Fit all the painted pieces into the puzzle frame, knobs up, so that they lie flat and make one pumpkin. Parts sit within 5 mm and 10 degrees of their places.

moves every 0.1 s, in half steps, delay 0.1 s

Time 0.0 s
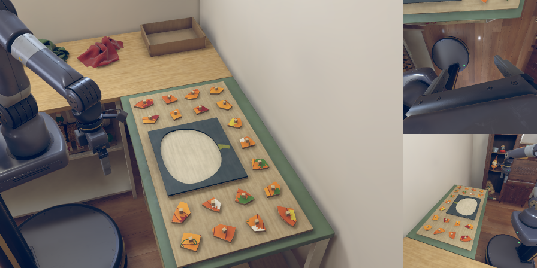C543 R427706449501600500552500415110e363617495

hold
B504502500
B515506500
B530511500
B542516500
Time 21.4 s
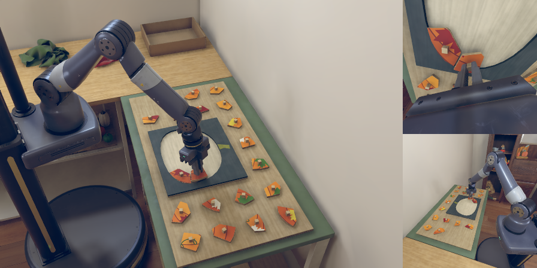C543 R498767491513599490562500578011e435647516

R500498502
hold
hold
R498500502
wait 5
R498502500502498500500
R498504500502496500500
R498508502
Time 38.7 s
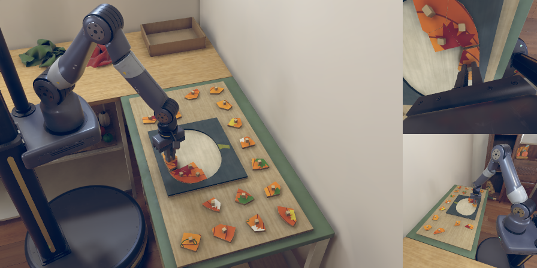C543 R471768508501600500422501438011e427638522

R498510500
R498510498
R499508496
R496506497
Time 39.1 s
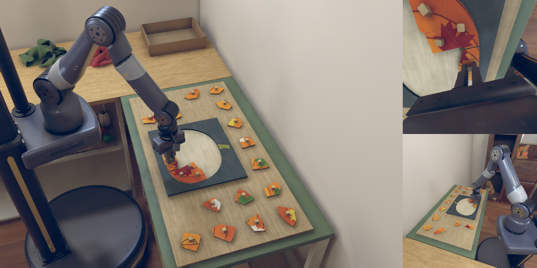C543 R471770508500600500422501438011e429639521

R498504500
hold
hold
hold
R498500500500500500516
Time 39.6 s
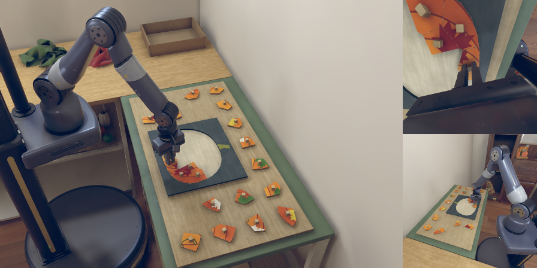C543 R471771508501600500422501438011e429640521

hold
hold
hold
R500488500
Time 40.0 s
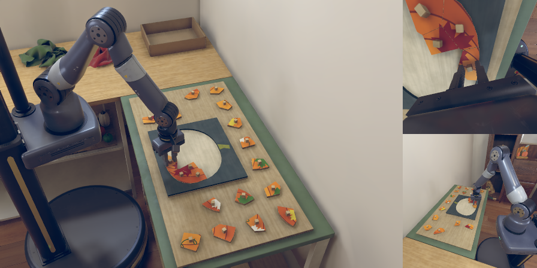C543 R471771507501600500422501438027e429640521

R502468498
R510458490500504500500
R519462477500512500500
R535474458500520500500
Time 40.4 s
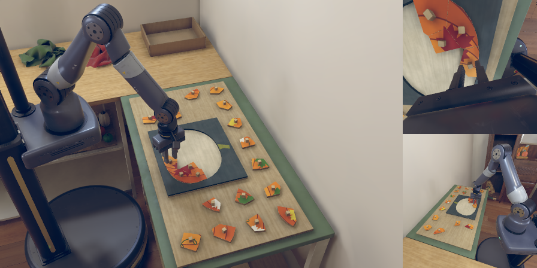C543 R472766507501600500421501439027e426637521

R551488436500526500500
R564498421500532500500
R572500412500538500500
R574500408500540500500
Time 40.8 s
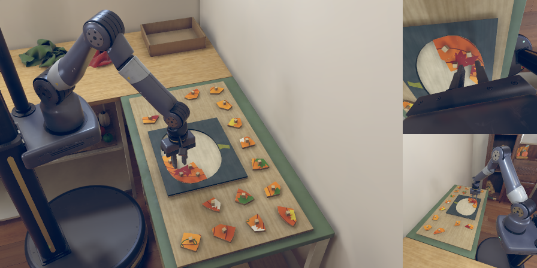C543 R484762492500600501409501458027e431644513

R577500407498540500500
R572500410498538498500
R569500413498536498500
R559506426498532500500
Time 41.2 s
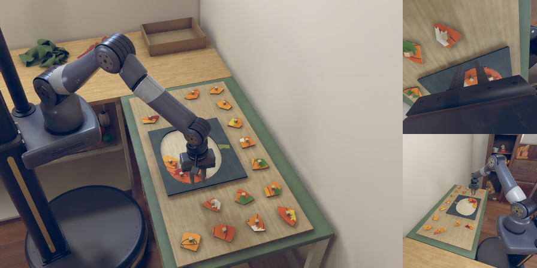C543 R501762472501600501401501486027e438659503

R547516446498524500500
R529520463500516498500
R516520481500508498500
R505514493
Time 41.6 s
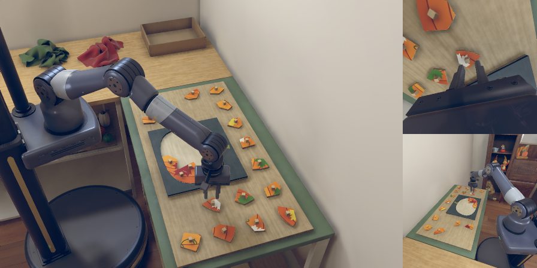C543 R510766461500600501400500502027e443672498

R502506500
hold
hold
R498498502
R498506502
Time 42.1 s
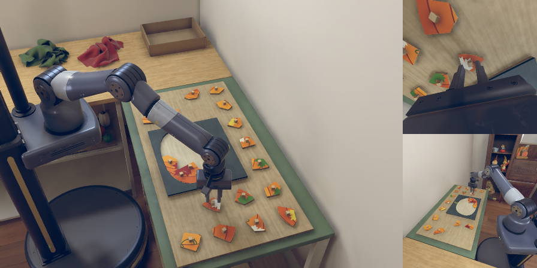C543 R510768461501600501400501503027e443673498

R498518502
R500524500
R500520500
R498512502
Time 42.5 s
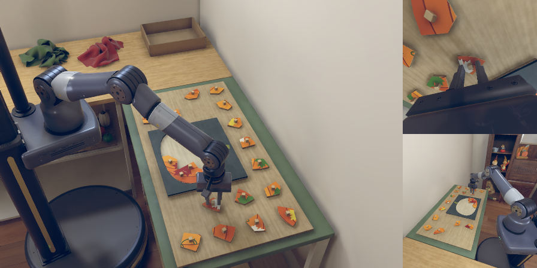C543 R510772460501600501400501503027e444676497

R498502502
hold
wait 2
R498498502498500500473
hold
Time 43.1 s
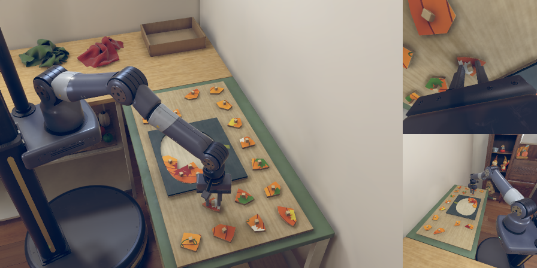C543 R510773460501600500400501503026e444676498

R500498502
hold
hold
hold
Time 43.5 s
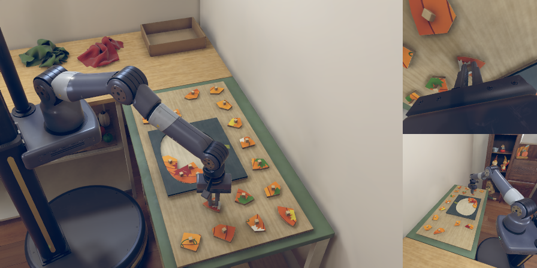C543 R510773461501600500400501503011e444676498

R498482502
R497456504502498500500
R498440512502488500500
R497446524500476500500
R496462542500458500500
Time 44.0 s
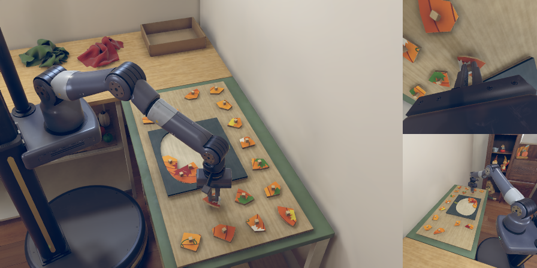C543 R510765461501600501400501499011e442671499

R495480558500442500500
R495492570500428500500
R495498578500420500500
R495498580500418500500
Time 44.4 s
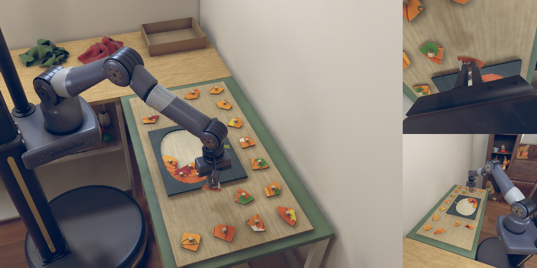C543 R509760475501600500412501452011e441661508

R495498578500420500500
R494500572502424500500
R494504564502432500500
R497512550500448500500
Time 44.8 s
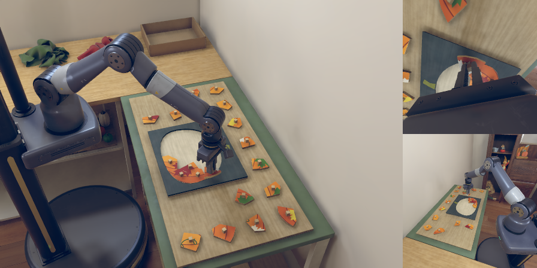C543 R509761491501600501453501412011e441655515

R497524536500464500500
R496528522500478500500
R498524510500490500500
R499514504500496500500
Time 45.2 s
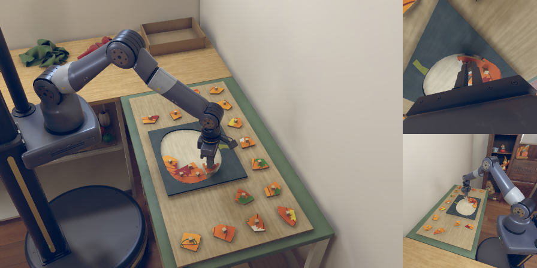C543 R508766498500600500476500403011e443657518

hold
R498500500
hold
hold
hold
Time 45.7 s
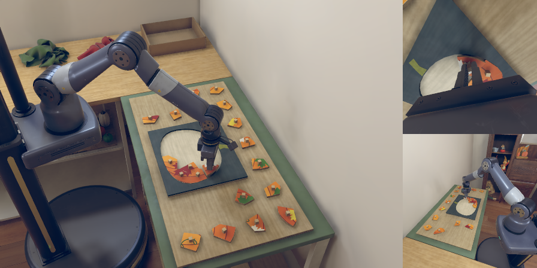C543 R508767498500600500477500403011e443658518

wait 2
R498500502500496500500
R498502502500492500500
R498506500
R498510500500498498500
R498510498
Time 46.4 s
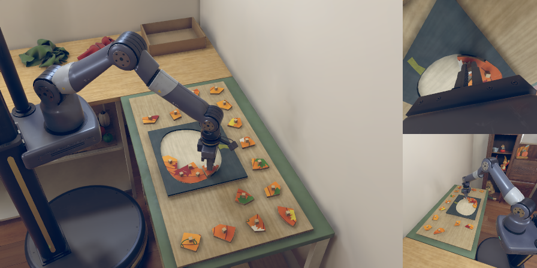C543 R508768498500600500480500402011e444658517

R500508498
R500506498
R498504500
R498502500
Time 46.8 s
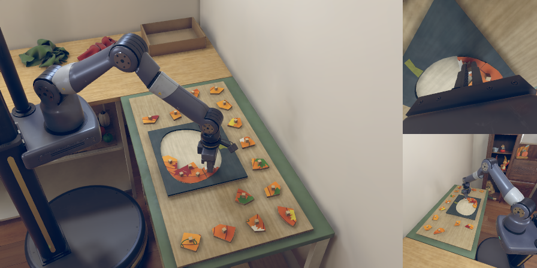C543 R508771498501600501481501402011e444659517

hold
hold
R500498500500498500516
hold
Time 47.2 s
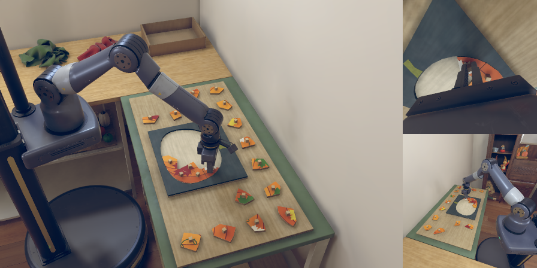C543 R508771498501600501481501402011e444659517

hold
hold
hold
hold
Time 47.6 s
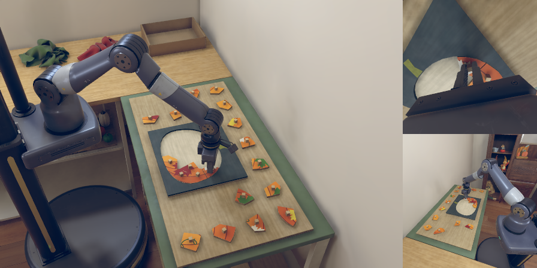C543 R509771498501600501481501402022e444660517

hold
hold
R498496502
R497480504500502500500
R497462507500506500500
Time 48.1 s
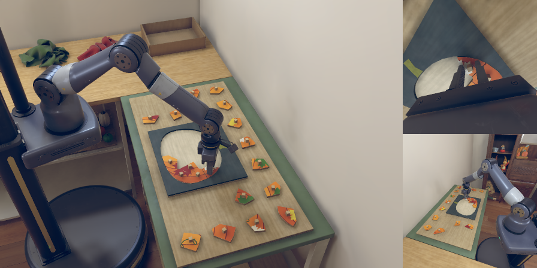C543 R508770498501600501481501402027e444659517

R496460524500512500500
R491468545500518500500
R488482575500530500500
R485490599500540500500
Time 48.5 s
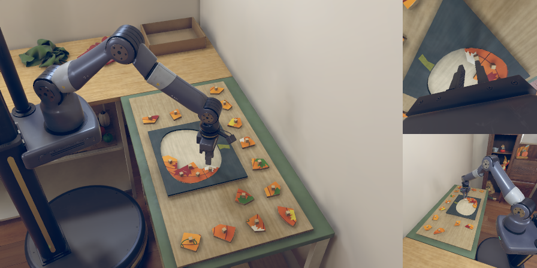C543 R507763505501600500470501404027e442654520

R482496617500548500500
R480498625500552500500
R480500626500554500500
R479500630500554500500
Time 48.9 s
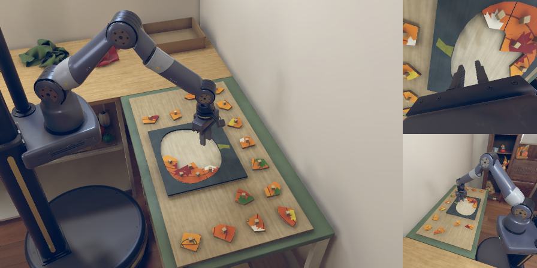C543 R503762534501600500435500424027e439647537

R480498628502554500500
R478498626502554500500
R480500628502554500500
R480500628500554500500
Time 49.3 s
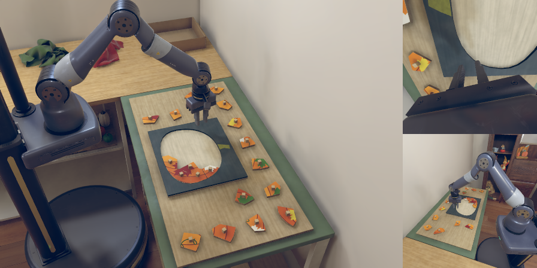C543 R499762562501600500410501456027e437646552

R480498626500554500500
R480498628502554498500
R482498629502554498500
R480500625502554500500
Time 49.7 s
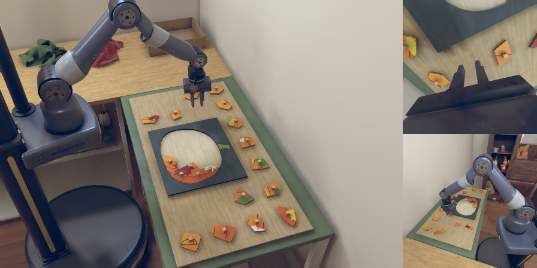C543 R494762590501600500400501495027e435648566

R481500619502552500500
R484502607500546500500
R487510587500538500500
R490520565502528500500
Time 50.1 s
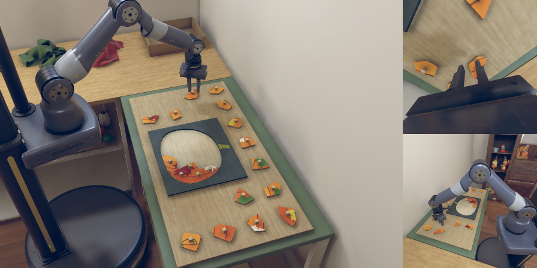C543 R491763612500600500403500525027e433651576

R493522535502516500500
R497520516500508500500
R499510504
hold
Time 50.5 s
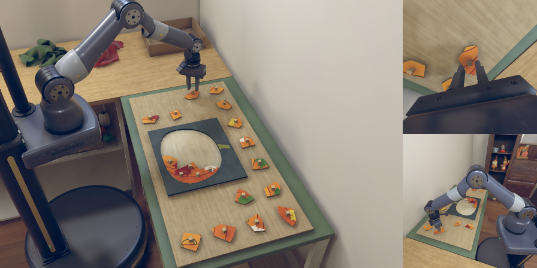C543 R490768619500600500407500536027e434657583

R498498498502500498500
hold
hold
hold
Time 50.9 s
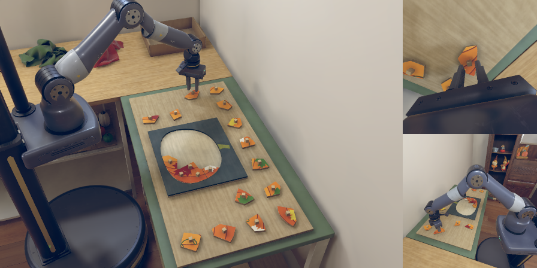C543 R490768619500600501407500536027e434657582

hold
R500498498
R501498496
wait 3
R499510496
R497522495
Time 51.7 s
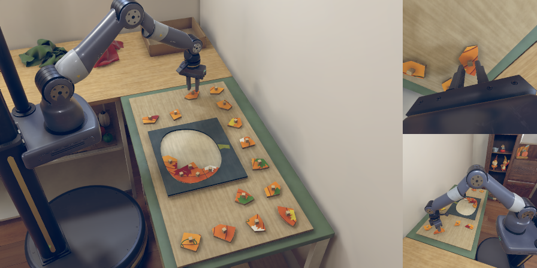C543 R490768619501600501407500536027e434657582

R497524495
R498516498
R498508498
hold
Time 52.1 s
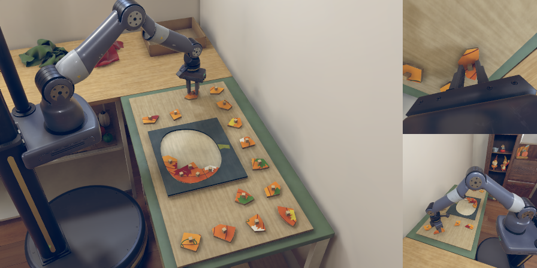C543 R490772619500600501407500536027e435659583

hold
hold
R500498498500500500473
hold
hold
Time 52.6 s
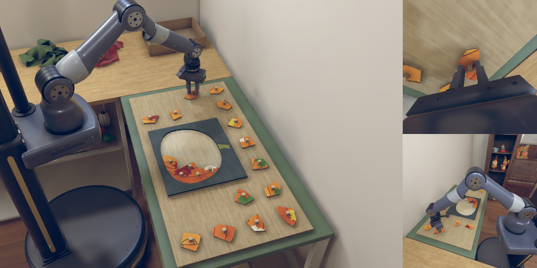C543 R490773618500600501407500536019e435659583

hold
hold
hold
R498484498
R497456495
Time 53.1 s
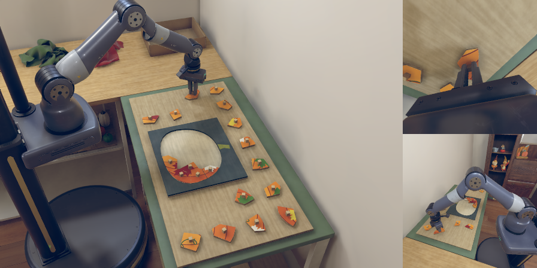C543 R490773618500600501407500536011e435659583

R493442482500496500500
R488446465500490500500
R485462442500486500500
R477480418500480502500
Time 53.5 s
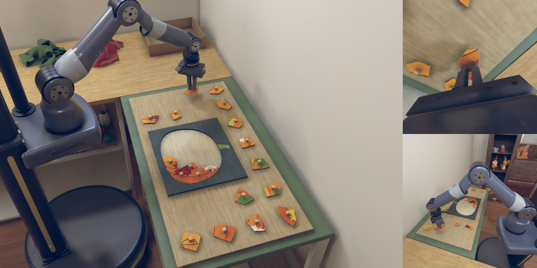C543 R489762613501600501405500532011e431649577

R472492399500474502500
R470498392500472500500
R467498386500472500500
R467498386500472500500
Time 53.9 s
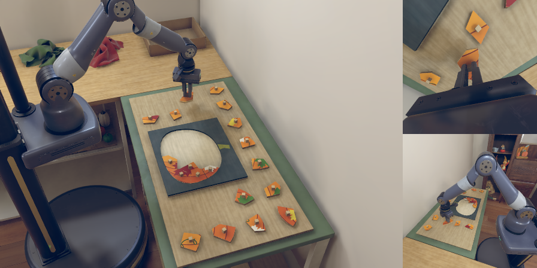C543 R483761592500600501401500513011e428640565

R467498386500470500500
R467498386498470500500
R467498386498470500500
R467498386498470500500
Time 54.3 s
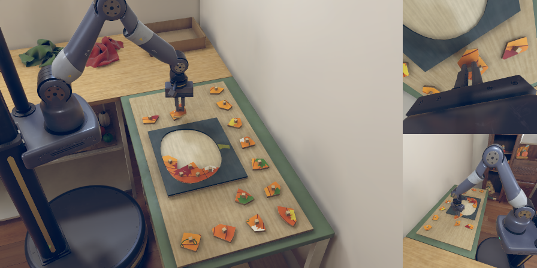C543 R477760570501600501400501494011e426635556

R468500388500472500500
R468500390500472500500
R471500397498474500500
R474502410498476500500
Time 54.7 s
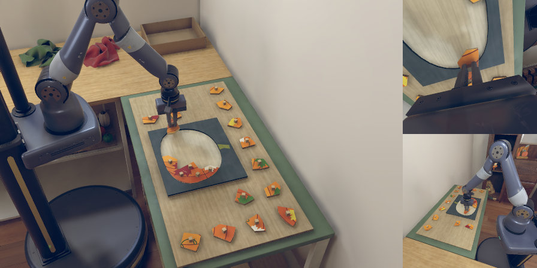C543 R470760543501600501404501470011e422631540

R479512431498480502500
R485524450498486502500
R491530470500492500500
R496526487
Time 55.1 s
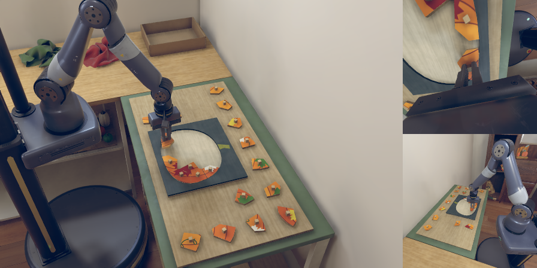C543 R466764529500600500409500458011e424633533

R499516496
R498506500
hold
hold
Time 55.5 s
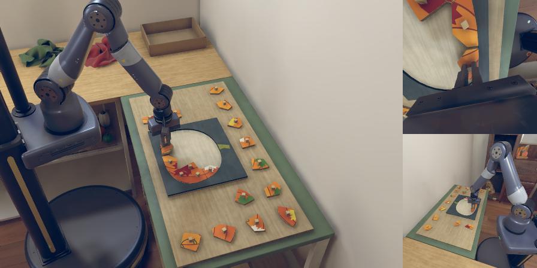C543 R466767528501600501409501458011e425634532

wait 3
R500500502
hold
hold
R500498500
hold
hold
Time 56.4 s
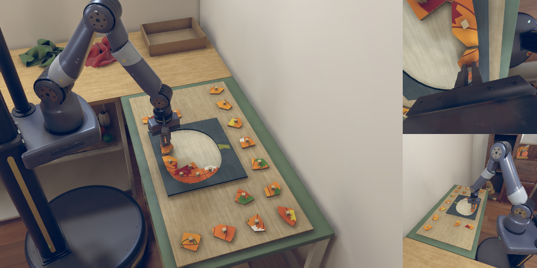C543 R466767528501600501409501458011e425634533

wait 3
R498504498500502500500
R498508498
R500510498500502500500
R500510498
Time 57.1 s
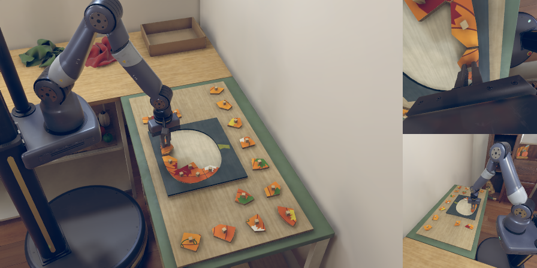C543 R466769528501600501409501459011e427635532

R496508497
R494506499
R496506499
R498506500
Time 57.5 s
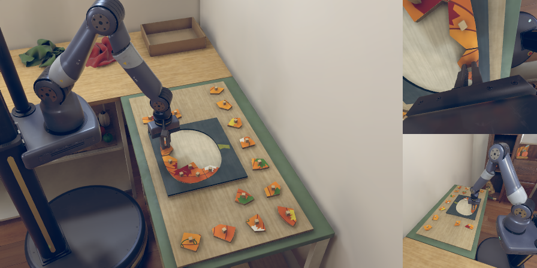C543 R465771527501600501409501459011e428636532

hold
hold
hold
R498502500500500500516
hold
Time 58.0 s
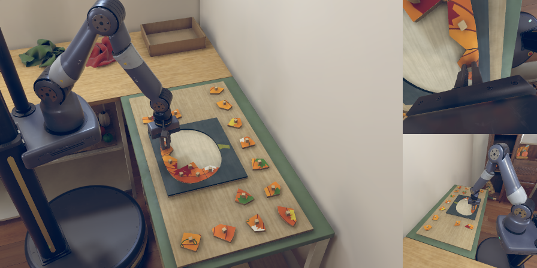C543 R465771527501600500409501459011e428636532

hold
hold
R500498500
hold
R500488502
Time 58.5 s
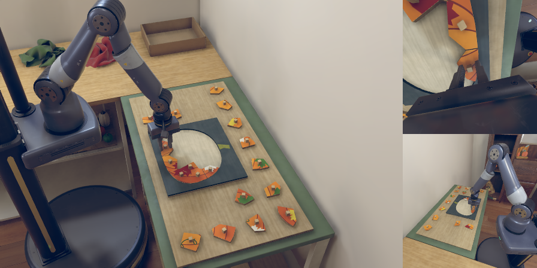C543 R465771527501600501409501459027e428636532

R499468504500502500500
R493458513500510500500
R486464530500520500500
R477476555500536500500
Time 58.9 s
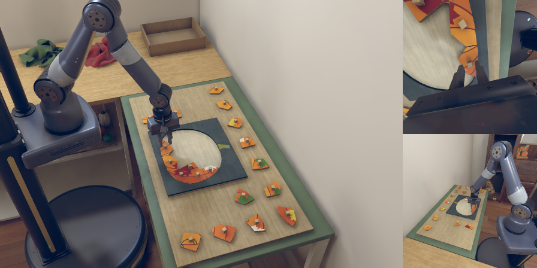C543 R465765529501600501407501464027e422632535

R466488581500556500500
R456496602500570500500
R452498613500578500500
R452498613500580500500
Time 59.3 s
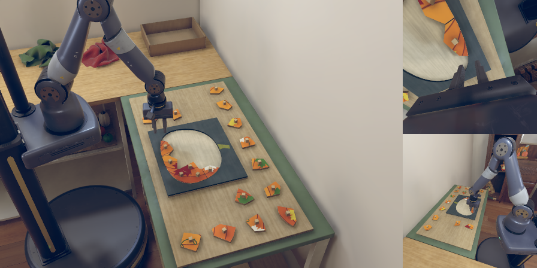C543 R458763545501600500400501499027e419629543

R453500607502576500500
R460508592502566500500
R468518571502552500500
R479522547502534500500
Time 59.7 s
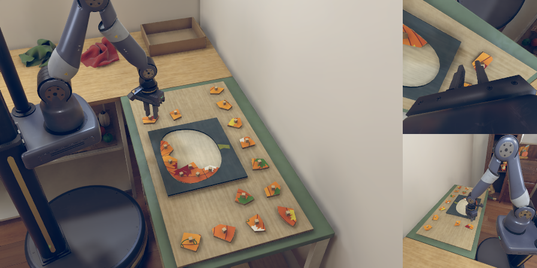C543 R448764570501600500417501555027e415628558

R489522524502518500500
R496516509500508500500
hold
hold
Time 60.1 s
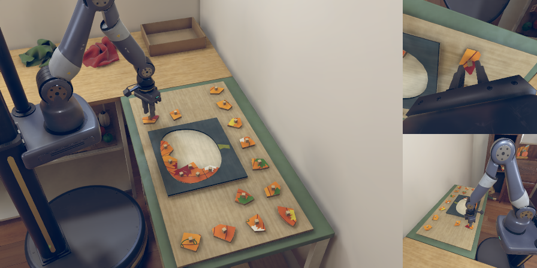C543 R445768575500600500424500565027e417630562

hold
hold
R500500498
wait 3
R498512498
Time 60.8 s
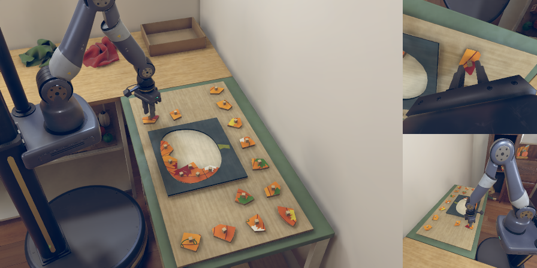C543 R445768575500600500424500565027e417630562

R498524498
R500526498
R500518498
hold
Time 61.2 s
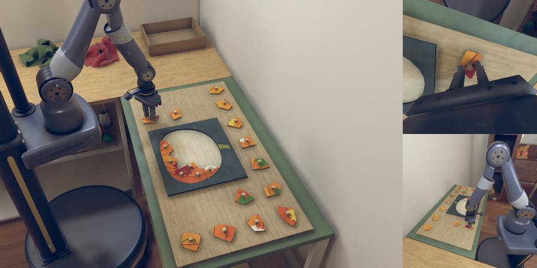C543 R445773574500600500424500565027e421634563

hold
hold
R500500500502500500473
hold
hold
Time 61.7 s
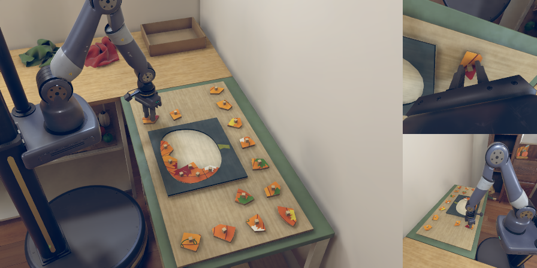C543 R445773574500600501424500565027e421634563

hold
hold
hold
R498484498
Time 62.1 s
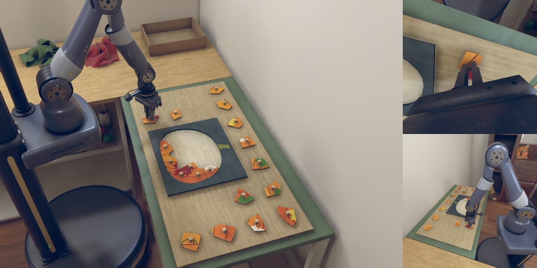C543 R446773575500600501424500565011e421634563

R499456496498496500500
R504442491498488500500
R509446483500476500500
R515462472500458500500
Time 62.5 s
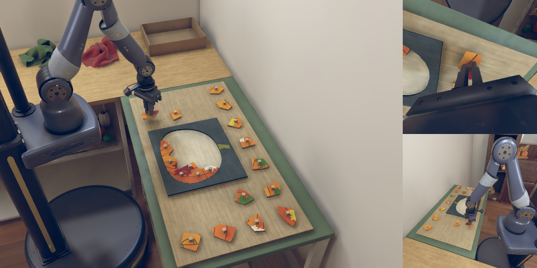C543 R446763573500600500418500558011e413627559

R521482463500442500500
R527494454500430500500
R530500449500422500500
R531500447500416500500
